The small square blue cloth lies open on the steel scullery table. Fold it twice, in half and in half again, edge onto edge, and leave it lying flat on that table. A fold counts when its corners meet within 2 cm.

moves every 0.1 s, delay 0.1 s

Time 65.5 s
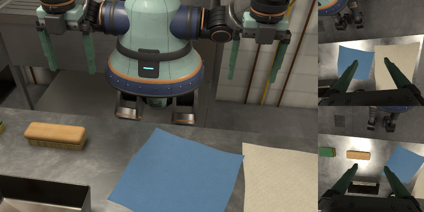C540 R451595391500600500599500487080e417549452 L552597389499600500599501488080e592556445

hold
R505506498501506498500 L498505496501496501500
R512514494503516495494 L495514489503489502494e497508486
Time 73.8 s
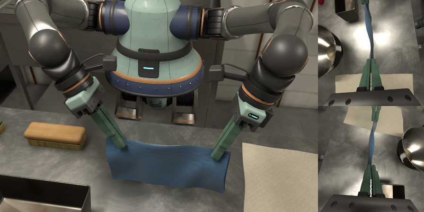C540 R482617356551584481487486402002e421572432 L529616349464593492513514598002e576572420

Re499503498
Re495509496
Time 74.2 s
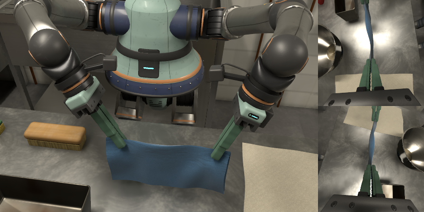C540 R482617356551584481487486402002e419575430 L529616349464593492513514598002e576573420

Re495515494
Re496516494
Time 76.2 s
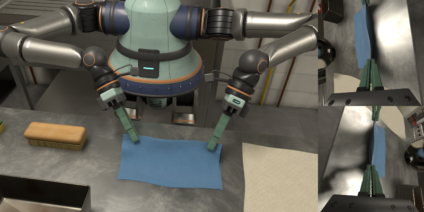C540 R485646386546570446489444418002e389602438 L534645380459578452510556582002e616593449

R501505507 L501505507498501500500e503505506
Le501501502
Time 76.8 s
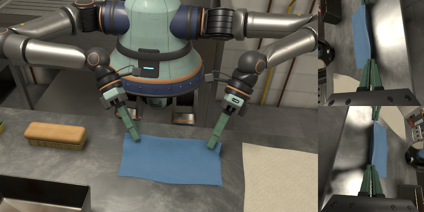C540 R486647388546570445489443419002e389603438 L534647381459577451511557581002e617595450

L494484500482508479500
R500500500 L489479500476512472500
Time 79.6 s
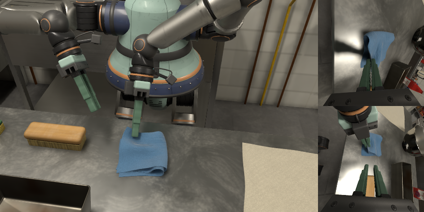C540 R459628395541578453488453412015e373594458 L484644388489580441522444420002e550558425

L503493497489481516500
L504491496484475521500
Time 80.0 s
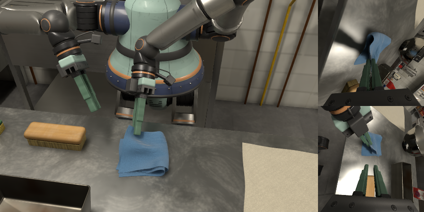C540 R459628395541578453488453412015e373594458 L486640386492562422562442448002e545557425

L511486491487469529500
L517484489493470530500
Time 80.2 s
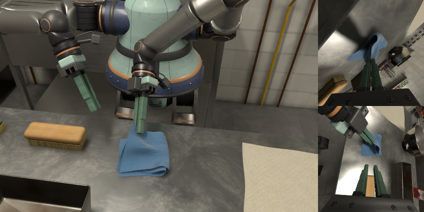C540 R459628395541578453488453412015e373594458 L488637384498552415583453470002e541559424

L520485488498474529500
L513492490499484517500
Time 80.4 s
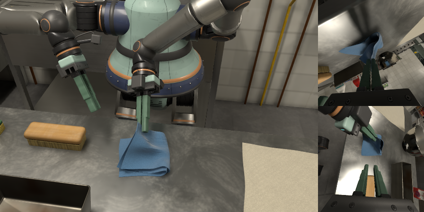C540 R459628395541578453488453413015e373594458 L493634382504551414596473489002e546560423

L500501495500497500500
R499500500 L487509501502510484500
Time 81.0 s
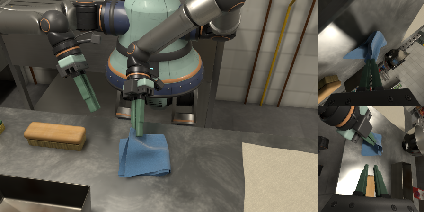C540 R459628395541578453488453412015e373594458 L486640383499561421570444456002e542560424

L494510507520528476500
L495508506516523481500
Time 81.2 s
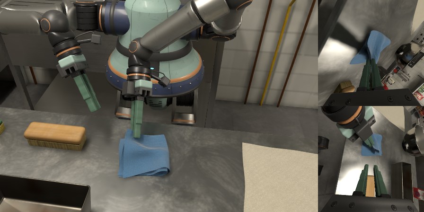C540 R459628395541578453488453413015e373594458 L484642385496573432548441434002e546559424

L497506504511516487500
L499503502506508493500
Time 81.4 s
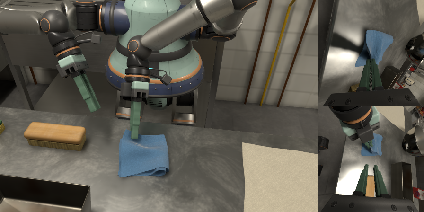C540 R459628395541578453488453413015e373594458 L484644386495579439533444424002e547560423

hold
hold
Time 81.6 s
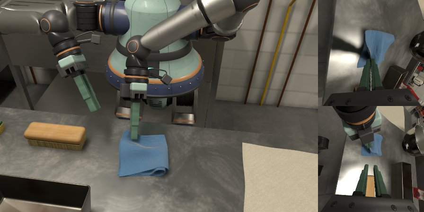C540 R459628395541578453488453413015e373594458 L484644386495581441530445422002e548560423

hold
L500500500500500500512
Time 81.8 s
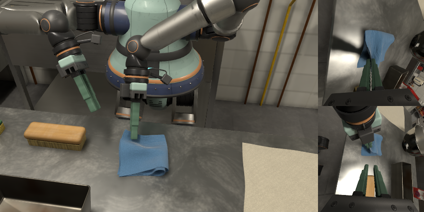C540 R459628395541578453488453413015e373594458 L484644386495580441530445422002e548560423

hold
hold
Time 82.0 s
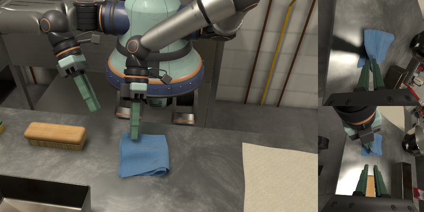C540 R459628395541578453488453413015e373594458 L484644386495580441530445422014e548560423

hold
L500499502
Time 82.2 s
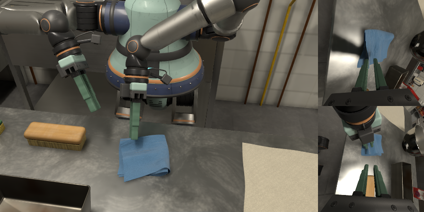C540 R459628395541578453488453412015e373594458 L484644386495580441530445422014e547560423

L501495507
L502490512
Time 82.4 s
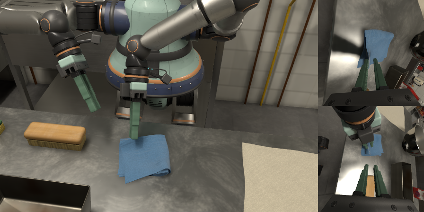C540 R459628395541578453488453412015e373594458 L484643387495580441530445422014e548559423

L504487513503497501500
L507487511507492502500
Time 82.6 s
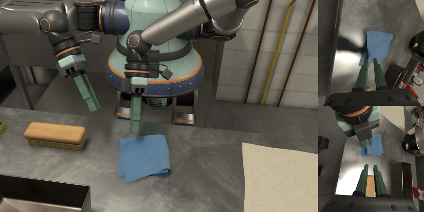C540 R459628395541578453488453413015e373594458 L484640390496581442532446422014e549557425

L513490503513485503500
L516493496519480505500
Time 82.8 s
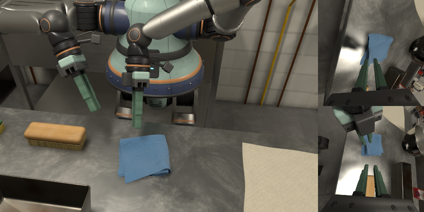C540 R459628395541578453488453413015e373594458 L487638391500586449541454421014e552557425

L519495491522476506500
L520495490523475506500e516513492
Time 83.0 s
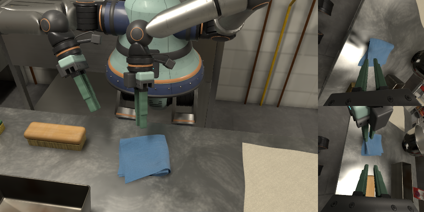C540 R459628395541578453488453413015e373594458 L491637390503593464557469424014e556560422

Re501495501 L519495491522475506500
L518496492521477506500
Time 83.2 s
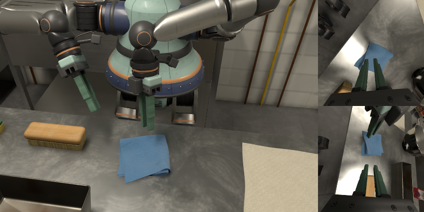C540 R459628395541578453488453412015e373593458 L495635388503598482572485432014e559563421

L514497494516482504500
L510498495511488503500
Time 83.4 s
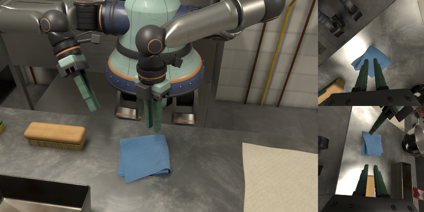C540 R459628395541578453488453413015e373593459 L499635386501600495581496442014e562566419

L504499498505494501500
hold
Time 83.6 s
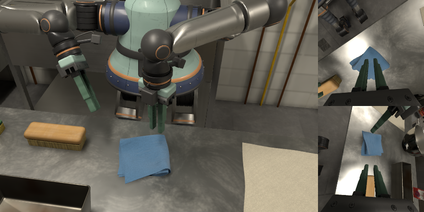C540 R459628395541578453488453413015e373593459 L500634386500600500584500446014e562567418

L500500500500500500500
hold
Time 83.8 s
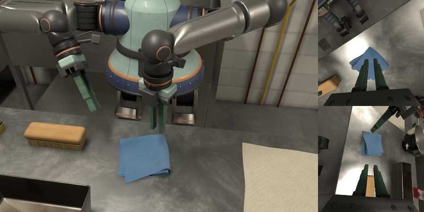C540 R459628395541578453488453413015e373593459 L500634386500600500584500446014e562567418

L499501497499498500497
L493504487496490501500
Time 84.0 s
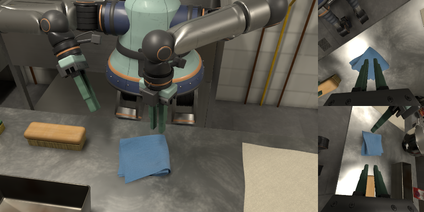C540 R459628395541578453488453413015e373593459 L500635385500600500585500447012e562567418

L487508477494480501496
L483511469492473502500
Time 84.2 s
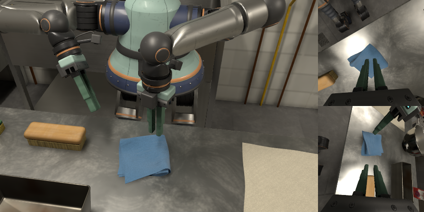C540 R459628395541578453488453413015e373593459 L497636380499600495592499460005e559568418

L481512464490470502495e471502497
L480512462489469502500e467504497
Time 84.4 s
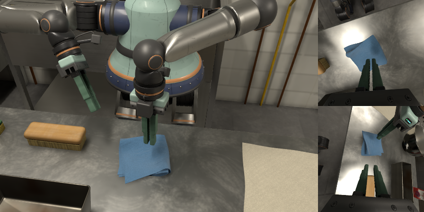C540 R459628395541578453488453412015e373593459 L493639373500599488598498482000e553569417

L481512464490471502500e466507497
L484513469492476502500
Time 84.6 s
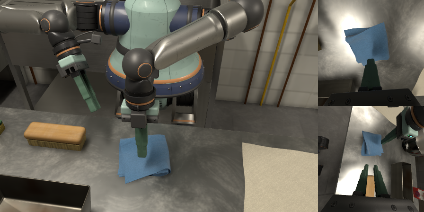C540 R459628395541578453488453413015e373593459 L489641365502598481600499504000e545570416

L486513475494482501500
L490511483496488500500
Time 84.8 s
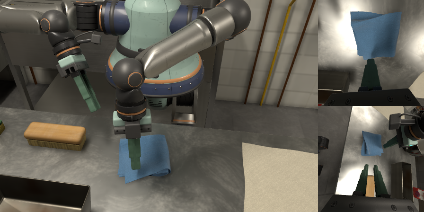C540 R459628395541578453488453413015e373593459 L486644359504597477598500519000e539573415

L494508489497493500500
L497504495
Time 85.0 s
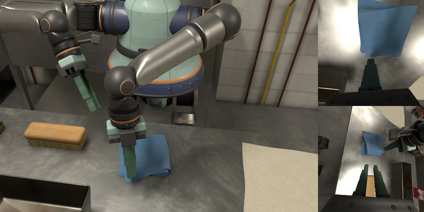C540 R459628395541578453488453413015e373593459 L484646356506597475597500525000e535576415

hold
hold
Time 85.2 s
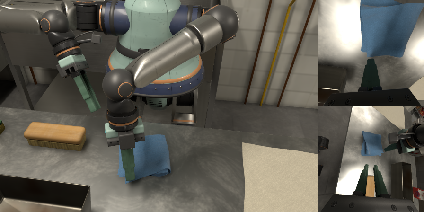C540 R459628395541578453488453413015e373593459 L484646356506597475597500525000e535576415

hold
L500503500
L500507500
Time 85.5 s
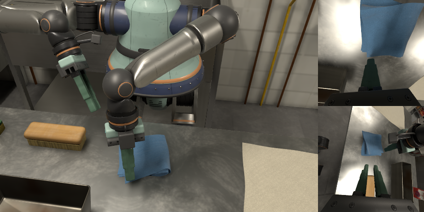C540 R459628395541578453488453413015e373593459 L484647356506597475597500525000e535576414

L500509500
L500509500
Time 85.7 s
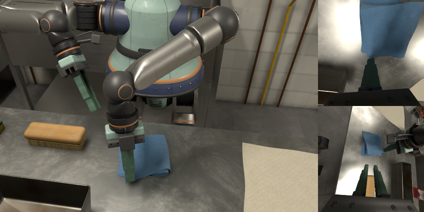C540 R459628395541578453488453413015e373593459 L484649356506597475597500525000e535577414

L500509501
L500507501
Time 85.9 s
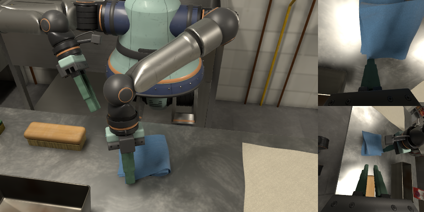C540 R459628395541578453488453413015e373593459 L484651356506597475597500525000e535578414

hold
hold
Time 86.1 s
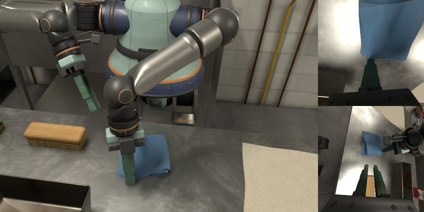C540 R459628395541578453488453413015e373593459 L484651356506597474597501525000e535578414

hold
L497503503500502499500
L493502505500505499500
L490502508501508500500
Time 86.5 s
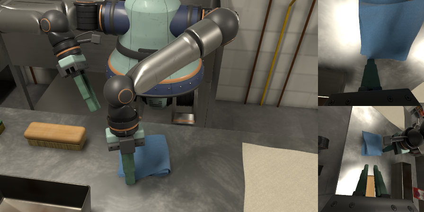C540 R459628395541578453488453413015e373593459 L483651357506596474597500523000e535577414

L489502508501508500500
L491502507500507500500
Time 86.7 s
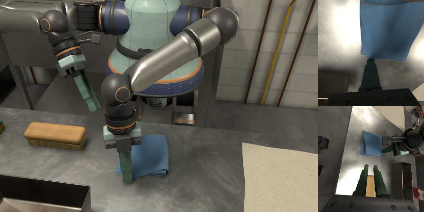C540 R459628395541578453488453413015e373593459 L481651358504597474599500517000e534577414

L493501505500505500500
hold
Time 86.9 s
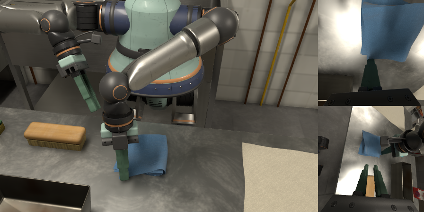C540 R459628395541578453488453413015e373593459 L479651359503596474599500513000e534577414

hold
hold
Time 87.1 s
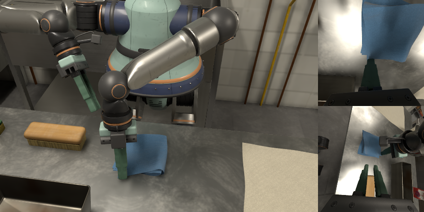C540 R459628395541578453488453413015e373593459 L479651360503596474599500511000e534577414

R500500499 L499500501
R500501495501500500500 L500495503500501502500
R500503491503500498494 L500489506499502504500
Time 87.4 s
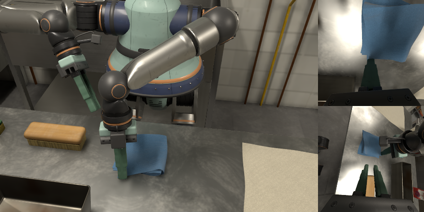C540 R459628395541578453488453412015e373593458 L479650360503597474599500511000e535576414

R502507483508500496500 L501485513497505509500
R503510476513500494495 L501486523495508515500e543474508
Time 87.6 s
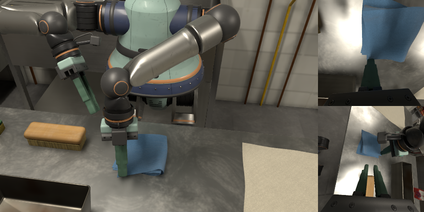C540 R459629392543579455487456411009e375594456 L479648362498596473600504509000e541572415

R505513471516501492500 L502487529493509519500
R506514470516501491495 L501489533493510520500
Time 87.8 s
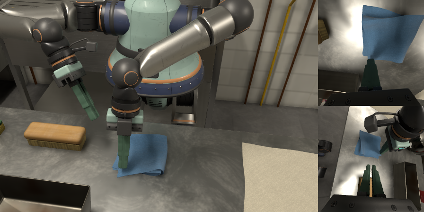C540 R460631386547581465485468407002e378595451 L479645367484594468598517502000e552566418

R508515473514501492500 L499493530496509516500
R511516477512501494500 L498497523498506510500
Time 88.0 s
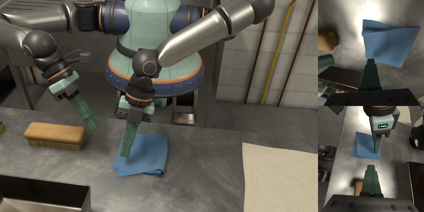C540 R461634380552581474483480403000e382598445 L479642374468588465595531493000e561564420

R514517481509501496500 L496500514499503505500
R517517485506501498500 L495501509500502502500
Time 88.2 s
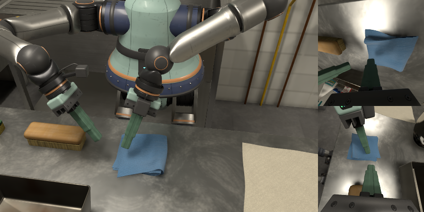C540 R464638375555581481482490402000e387600440 L479642379462586465592537490000e563563421

R518517487505501499500 L496502506
R517516488505501499500 L496502506500501500500
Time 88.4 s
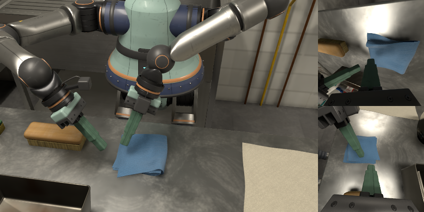C540 R468642372556581484481494402000e391602436 L477642380461585466592538489000e563563421

R513513491504501499500 L497502505
R509509493502501499500 L497501504
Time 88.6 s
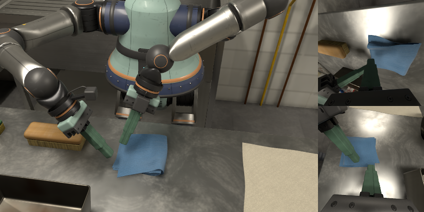C540 R472645370557581488481499402000e395603434 L477643381460585466592538488000e562563421

R504504497501501499500
hold
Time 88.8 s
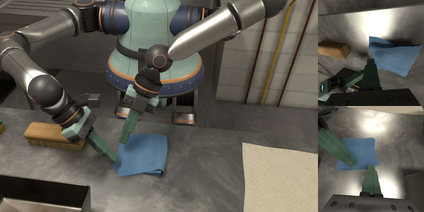C540 R473647369557581488480500402000e396604433 L476643382460585466592538488000e562563421

R500500500
hold
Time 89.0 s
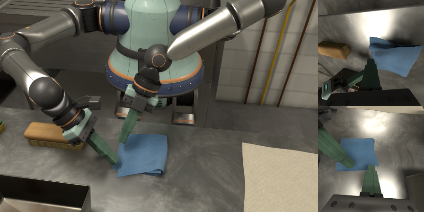C540 R473647369558581488480500402000e396604433 L476643382460585466592538488000e562563421

L500501500
R500505501 L500504500
R500509501 L500508501
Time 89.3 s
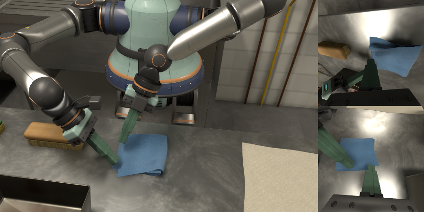C540 R473647369558581488480500402000e396604433 L476643382460585466592538488000e562563421

R500510501 L500511502
R500508501 L500512502
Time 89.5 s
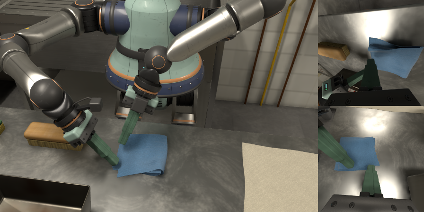C540 R473650369558581488480500402000e396605433 L476645382460585466592538488000e561563421

R500505501 L500510502
L500507501
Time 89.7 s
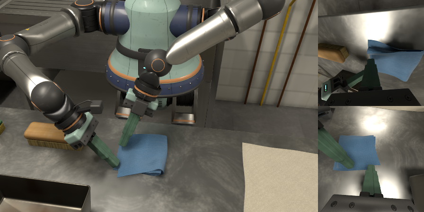C540 R473651369558581488480500402000e396606433 L476648383461585466592538488000e560564420

L500505501
R500502500 L500502500e497498501
